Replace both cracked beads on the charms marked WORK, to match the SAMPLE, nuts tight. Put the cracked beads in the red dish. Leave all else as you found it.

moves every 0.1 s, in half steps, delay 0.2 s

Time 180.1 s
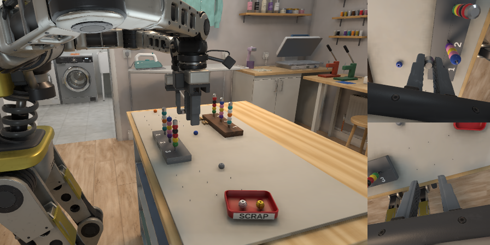C520 R505552396500600500525500403030e471488333 L497564456501600500402501481015e451505510

L471514493499488502500
L489518497
hold
hold
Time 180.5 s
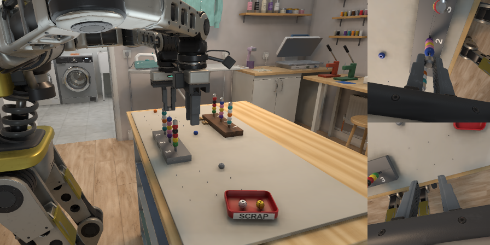C520 R505552396500600500525500403030e471488333 L487562453500600500404500471015e449502514

hold
L500502500
hold
L500502500
hold
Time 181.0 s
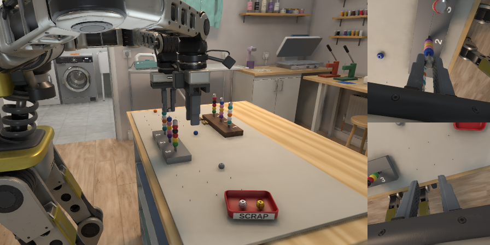C520 R505552396500600500525500403030e471488333 L487563453500600500404500471015e449503514

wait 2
L500502500
L501508498
L501512498
L500512500
L500510500
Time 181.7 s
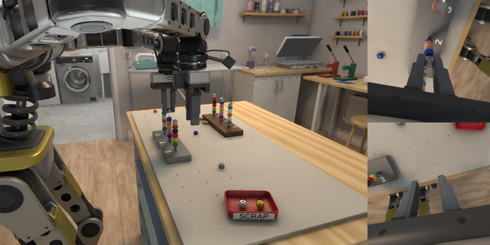C520 R505552396500600500525500403030e471488333 L487564453500600500404500471015e449504514

L500510500
L500512500
L500510500
hold
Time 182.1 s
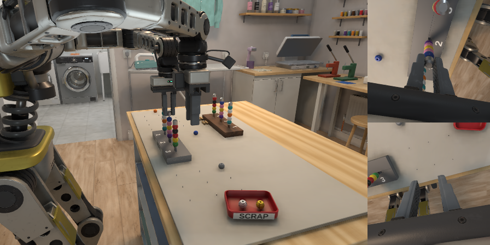C520 R505552396500600500525500403030e471488333 L487566453500600500404500471015e449505514

L500504500
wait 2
L500504500500550500500
L500504500500598500500
L500504500500620500500
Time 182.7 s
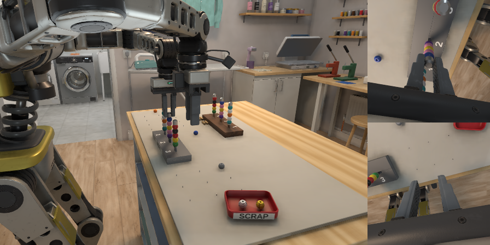C520 R505552396500600500525500403030e471488333 L487567453500600500404500471015e449505514

L500504500500622500500
L500504500500622500500
L500504500500622500500
L500504500500622500500
